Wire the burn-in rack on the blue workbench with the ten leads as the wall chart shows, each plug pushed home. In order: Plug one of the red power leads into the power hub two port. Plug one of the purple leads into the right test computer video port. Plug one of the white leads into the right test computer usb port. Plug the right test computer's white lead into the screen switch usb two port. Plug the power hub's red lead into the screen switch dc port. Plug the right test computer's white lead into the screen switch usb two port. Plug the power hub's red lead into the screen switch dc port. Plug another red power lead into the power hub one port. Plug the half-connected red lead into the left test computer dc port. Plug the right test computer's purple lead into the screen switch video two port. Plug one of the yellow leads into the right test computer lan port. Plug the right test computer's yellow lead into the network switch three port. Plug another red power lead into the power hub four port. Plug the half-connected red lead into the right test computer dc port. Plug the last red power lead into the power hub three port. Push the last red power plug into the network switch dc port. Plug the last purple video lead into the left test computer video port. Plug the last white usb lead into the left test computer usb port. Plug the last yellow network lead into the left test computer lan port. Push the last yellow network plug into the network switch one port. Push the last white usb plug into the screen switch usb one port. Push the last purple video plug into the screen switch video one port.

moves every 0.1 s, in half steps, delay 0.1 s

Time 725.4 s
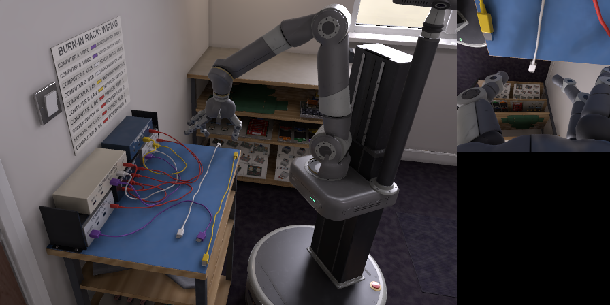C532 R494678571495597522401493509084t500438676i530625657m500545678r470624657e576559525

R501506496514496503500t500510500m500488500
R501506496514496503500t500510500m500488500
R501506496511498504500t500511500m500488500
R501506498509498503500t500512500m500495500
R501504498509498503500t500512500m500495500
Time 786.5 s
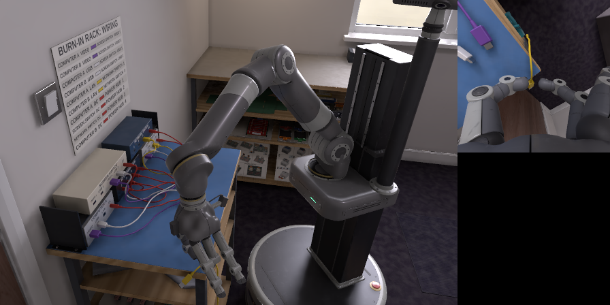C532 R486681410507599493565490425017t500479658i530624658m500519660r470625657e532581495

hold
R503516505500498500500
R504530508
R504532508500498500500
R501524503
R500514500
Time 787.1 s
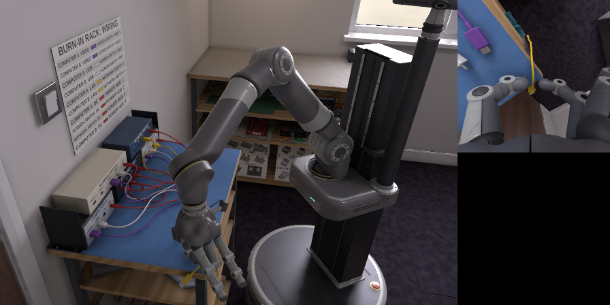C532 R487688411507599493566490426017t500479658i530624658m500519660r470625657e531582495

hold
hold
hold
Rt500505500m500496501
hold
Rm500495500
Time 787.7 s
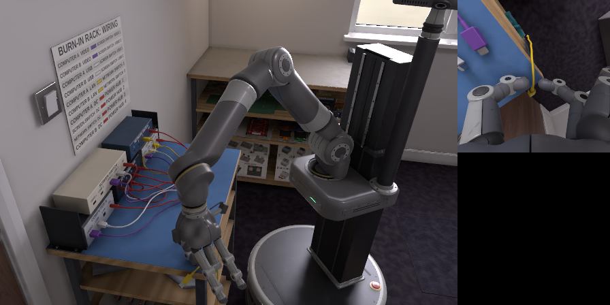C532 R487688411507599493566490426012t500482658i530624658m500516660r470625657e530582494

Rt500504500m500494500
Rt500504500m500495500
Rm500495500
Rt500504500m500495500
Rt500504500m500495500
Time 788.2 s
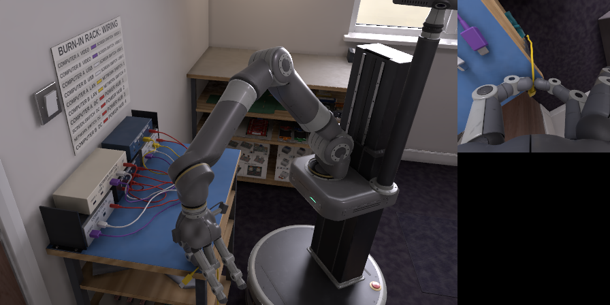C532 R487688411507599493566490426000t500487659i530624658m500509661r470625657e531582494

Rt500505499m500494499
Rt500505499m500494499
Rt500502499m500497498
Rt500504497i500499501m500493496r500497502
Rt500506496i500495504m500490494r500493506
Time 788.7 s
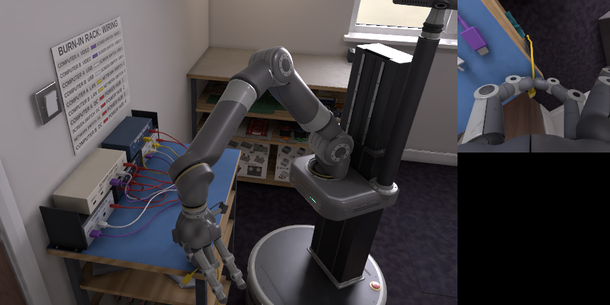C532 R487688411507599493566490426000t500488659i530624658m500508662r470624658e531582494

R500494500i500491508m500489494r500493506
R501482503r500492506
R501468503i500492506r500492506
R503458505i500492506r500492506
R504452506i500492505r500492505
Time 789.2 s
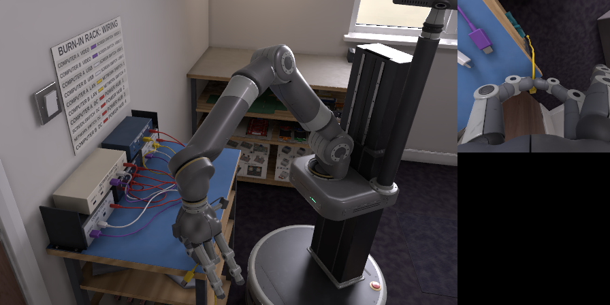C532 R487682412507599493566490426000t500488659i530612667m500508662r470612667e533580496

R506450508i500494504r500492505
R506452508r500492505
R504462506i500495503r500492505
R503476503i500496502
R501490503
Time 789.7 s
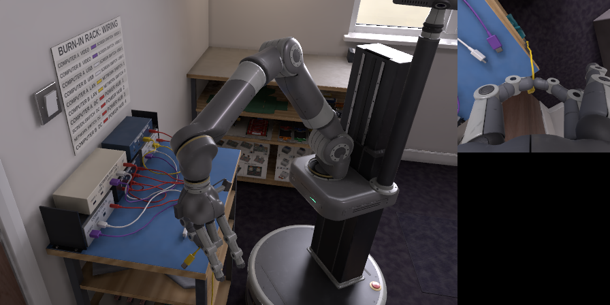C532 R489671414507599492566490426000t500488659i530604673m500508662r470600674e537576498

Ri500497501r500499500
R500500500i500497502
Ri500496502r500499500
Rr500497501
Ri500499500
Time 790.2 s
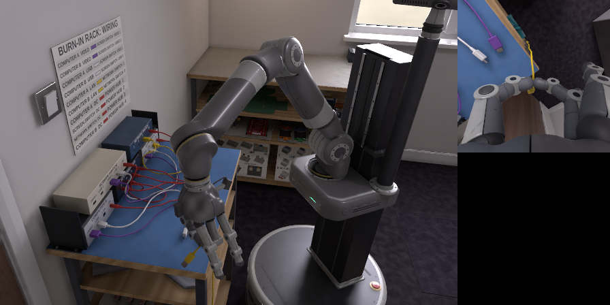C532 R489670414507599493566490426000t500488659i530598675m500508662r470598675e537576498

Ri500498500r500497501
Ri500498501
Ri500497501
hold
hold
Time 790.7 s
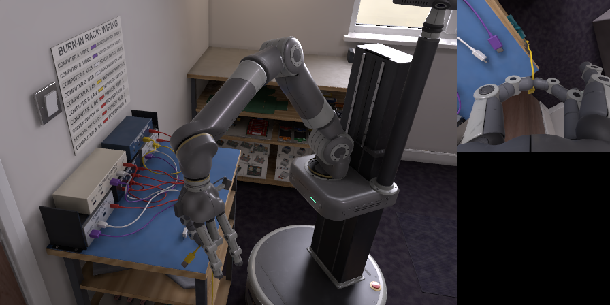C532 R489670414507599493566490426000t500488659i530595676m500508662r470595676e537576498

hold
R500494500
R500484500e499484502
R500472500e499470502
R500462500e499460502
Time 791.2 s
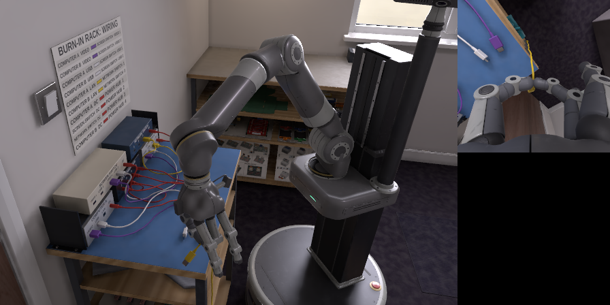C532 R489667414507599493566490426000t500488659i530595676m500508662r470595676e537573498

R500452500e501456503
R500446500e504454501
R500452500e502456501
R500456500e501458503
R500460500e499460502
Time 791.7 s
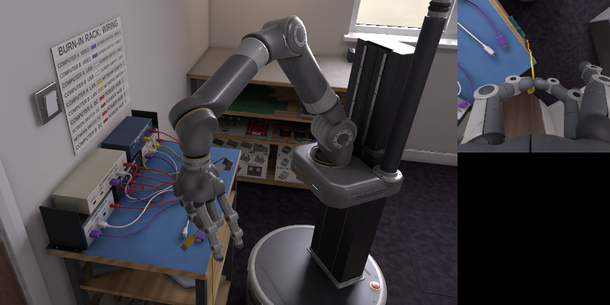C532 R489654414507599493566490426000t500488659i530595676m500508662r470595676e538561498

R500460500e500460500
R500458500e502458501
R500458500e502458501
R500458500e500458500
R500458500e499458502
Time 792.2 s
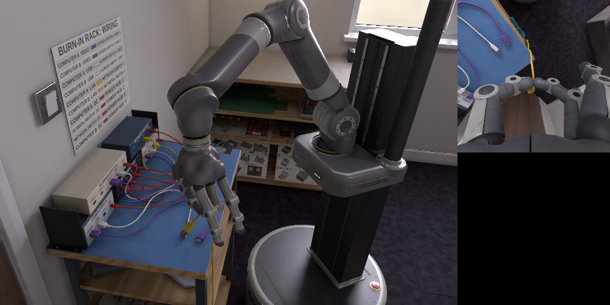C532 R489641414507599493566490426000t500488659i530595676m500508662r470595676e538549498

R500460500e499458502
R499462502e500458500
R500468500e498460499
R500478500e497470501
hold
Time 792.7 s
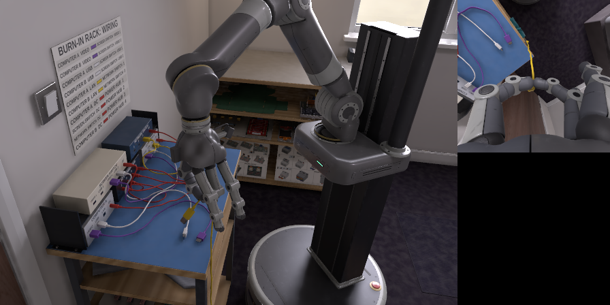C532 R489633414507599493566490426000t500488659i530595676m500508662r470595676e537539498

hold
hold
hold
hold
hold
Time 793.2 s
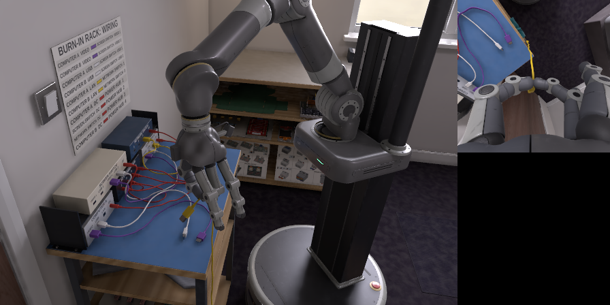C532 R489633414507599493566490426000t500488659i530595676m500508662r470595676e537539498

R503482509500502500500
R505464523500506500500
R508446534500508500500
R510436541500510500500
R510426546500512500500
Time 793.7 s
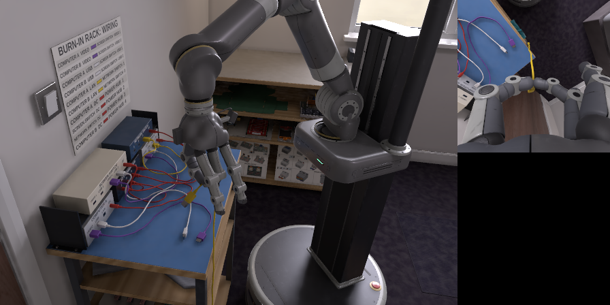C532 R490622420506599492562490422000t500488659i530595676m500508662r470595676e544533503

R511420548501512498500
R511420550501512498500
R510420552501512498500
R512420552503512499500
R512420552502514501500
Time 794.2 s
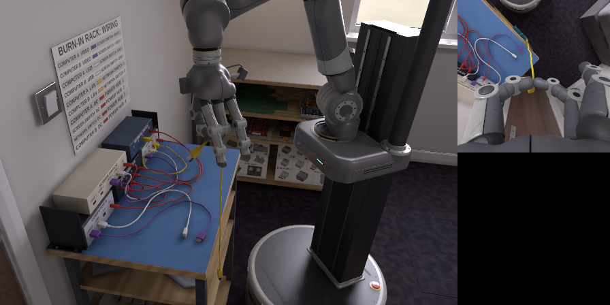C532 R493600434505599491552489416000t500488659i530595676m500508662r470595676e560525510

R509422556500516500500
R510424560501516498500
R509428562501516498500
R508430564502516501500
R511434569502518501500
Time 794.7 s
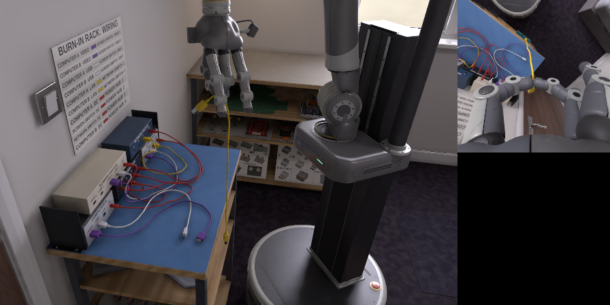C532 R496580451502599489539489409000t500488659i530595676m500508662r470595676e575521514

R510436573500520500500
R507440574499520502500
R506442576501520503500
R508444578502520501500
R508444578502522501500
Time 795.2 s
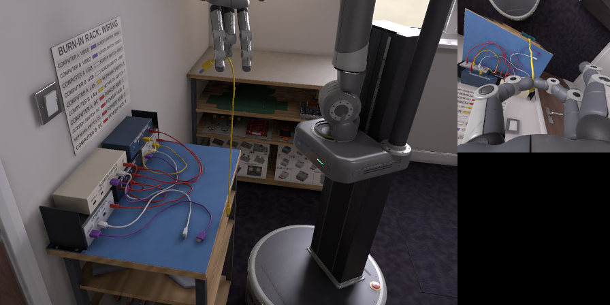C532 R499563471498599488522489403000t500488659i530595676m500508662r470595676e589520515

R505446580501522503500
R505448580501520503500
R505456582502518501500
R500462582502518501500
R496470583502516501500
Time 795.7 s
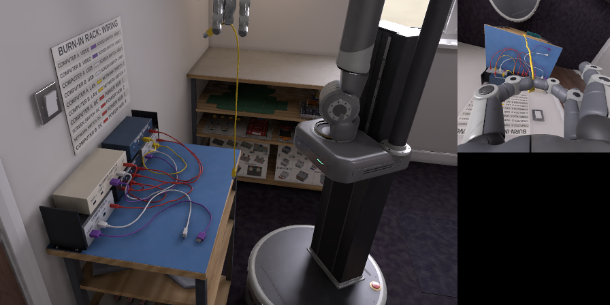C532 R500550493493599489503489401000t500488659i530595676m500508662r470595676e595520515

R494478582502514501500
R493486580501512498500
R493490580501512498500
R489494577503512499500
R489496572503510499500
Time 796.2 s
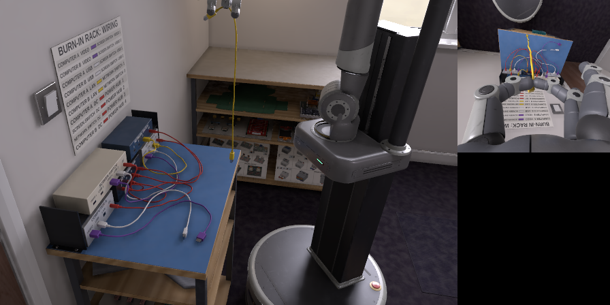C532 R498546515492599490491489401000t500488659i530595676m500508662r470595676e593520516

R486496567500510500500
R484496562500510500500
R483498558502510501500
R483500551502508501500
R482500547500508500500
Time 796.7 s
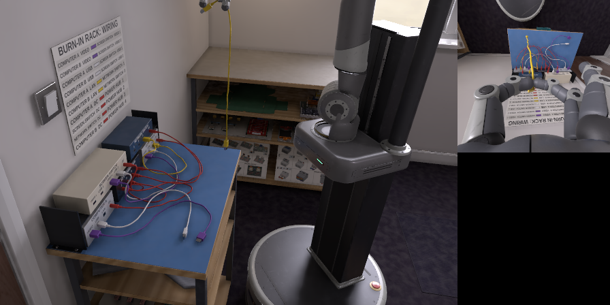C532 R493545533491599491482489402000t500488659i530595676m500508662r470595676e587520519

R480500546500508500500
R481500544502508501500
R482500542502508501500
R486500537500508500500
R488500530500506500500
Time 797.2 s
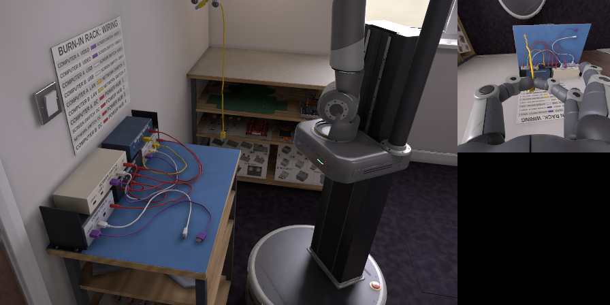C532 R489545544491599491475489404000t500488659i530595676m500508662r470595676e580521523

R492500516
R499498504
hold
hold
hold
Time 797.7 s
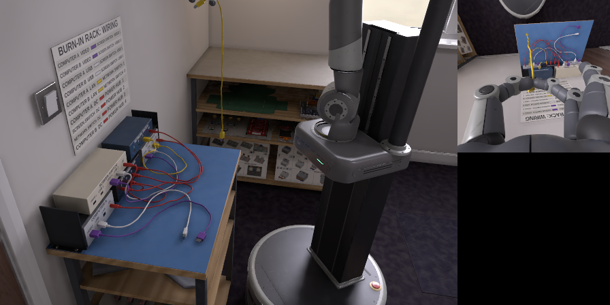C532 R488545546490599492474489404000t500488659i530595676m500508662r470595676e578521523

hold
hold
hold
hold
hold
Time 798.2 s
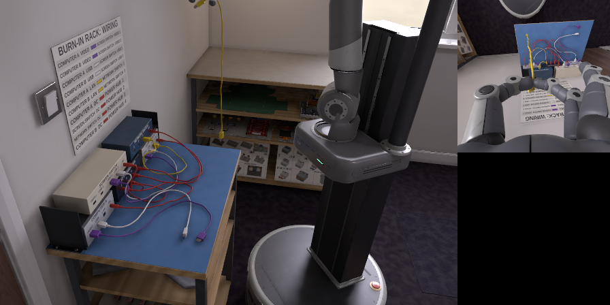C532 R488545546490599492474490404000t500488659i530595676m500508662r470595676e578521523

hold
hold
R499520496500494500500
R501540492500490500500
R501546490500488500500
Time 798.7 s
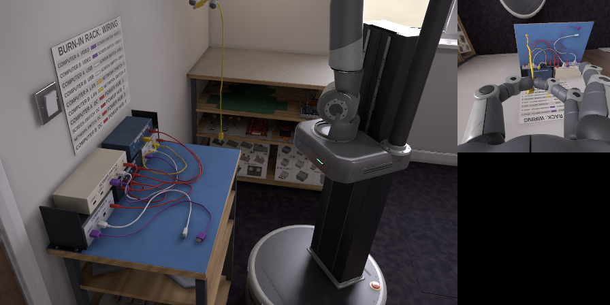C532 R488551544491599491479490403000t500488659i530595676m500508662r470595676e580521523

R499548489500486500500
R500550487500484500500
R500550481500482500500
R496548467500480500500
R490548454500476500500
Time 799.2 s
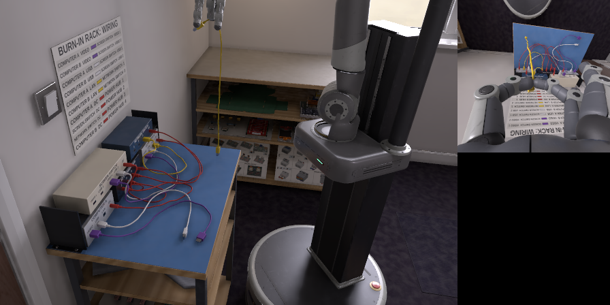C532 R488563539493599490494489401000t500488659i530595676m500508662r470595676e584520521

R487546445501474498500
R486544441501474498500
R487542439501474498500
R487542439501474498500
R485544436500474500500
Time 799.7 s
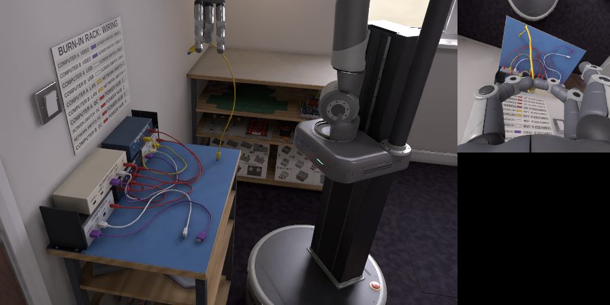C532 R484576523498599489519490402000t500488659i530595676m500508662r470595676e583520520

R483546436498474499500
R484548434499472497500
R481548430501472498500
R480550428500472500500
R480552428500472500500
